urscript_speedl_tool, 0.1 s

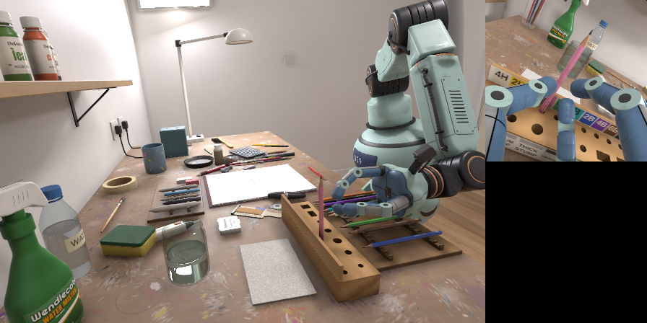R 156 219 417, -97 5 -26, -26 2 97, 15, tips 0 -19 147, 12 7 147, -12 7 146. Base. Camera 328, -2 30 95, 100 7 0

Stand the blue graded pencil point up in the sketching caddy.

speedl(in_tool([-0.019, -0.006, -0.038, 0.74, -0.91, 0.37]), a=5)
rq_move(229)
set_thumb([0.000, 0.000, 0.000])
set_index([0.000, 0.000, 0.000])
set_middle([0.000, 0.000, 0.000])
set_base([0.000, 0.000, 0.00])
